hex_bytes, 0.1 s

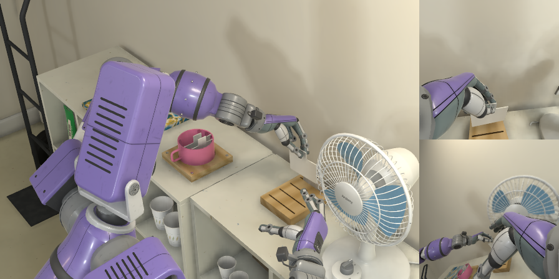R 108 988 1103, -51 20 84, 79 -28 54, 96, tips 15 -12 123, 21 106 124, 4 106 125, -13 107 122. L 180 1092 1448, 49 78 -38, -71 10 -70, 0, tips 14 -41 124, 24 -53 125, 6 -55 125, -10 -41 57. Camera 2168, -3 58 81, 100 5 0

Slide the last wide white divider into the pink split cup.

80080080080080080000080080080080080080080080080080080080080D8037548707F1788FFF8008008008008008008008008008007F47F9
